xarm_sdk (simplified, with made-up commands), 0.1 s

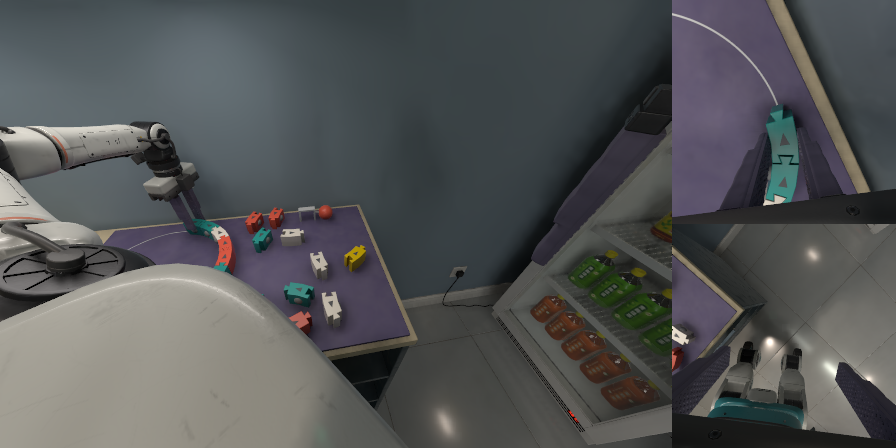R 371 -42 336, 0 0 -100, 0 -100 0, 128. L 188 743 50, 0 -1 -100, 80 60 0, 32. Base. Head 46 40. Camera 129 61 488, 53 55 -64, 72 -70 0
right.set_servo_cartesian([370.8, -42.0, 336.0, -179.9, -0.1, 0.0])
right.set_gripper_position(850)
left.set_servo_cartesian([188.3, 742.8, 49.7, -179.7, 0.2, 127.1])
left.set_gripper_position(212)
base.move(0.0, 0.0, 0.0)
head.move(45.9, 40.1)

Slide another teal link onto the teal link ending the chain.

right.set_servo_cartesian([370.7, -41.9, 336.1, -179.9, -0.1, 0.0])
left.set_servo_cartesian([188.0, 743.0, 49.9, -179.8, 0.1, 127.0])
left.set_gripper_position(292)
